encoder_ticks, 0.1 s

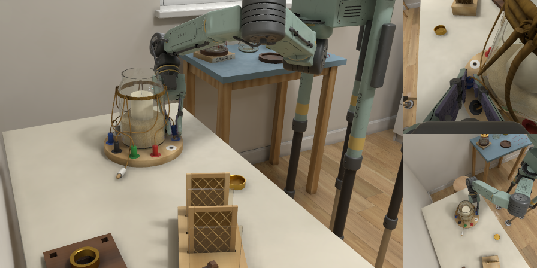R joints -42 116 101 123 92 108 28, 648 46 48, 14 68 -72, 97 -22 -3, 12. Torso joints 583. Base. Camera 966 988 522, -35 -83 -44, -92 38 2
1570,3365,3201,3443,3096,3271,2367,12,583,0,0,2048

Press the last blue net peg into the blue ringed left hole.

1574,3363,3204,3441,3101,3268,2364,7,583,0,0,2048
